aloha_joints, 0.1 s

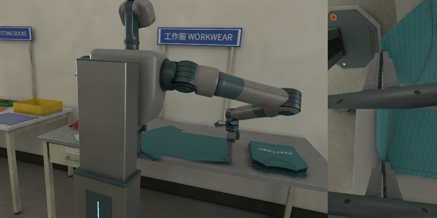R joints 63 70 -93 115 -111 70 -46, 452 -418 836, -1 0 -100, 100 8 -1, 5. L joints 68 23 -113 139 54 -86 36, 293 79 848, -1 0 -100, 100 8 -1, 5. Torso joints 795. Base. Camera -801 -488 1375, 91 35 -22, 37 -93 5
[1.195, 0.405, -1.965, 2.428, 0.940, -1.497, 0.627, 0.04, 1.100, 1.222, -1.617, 2.008, -1.934, 1.215, -0.798, 0.04, 0.795, 0.000, 0.000, 0.000]

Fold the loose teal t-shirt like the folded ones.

[1.244, 0.416, -1.928, 2.435, 1.019, -1.490, 0.597, 0.05, 1.115, 1.215, -1.609, 1.994, -1.901, 1.239, -0.817, 0.05, 0.795, 0.000, 0.000, 0.000]
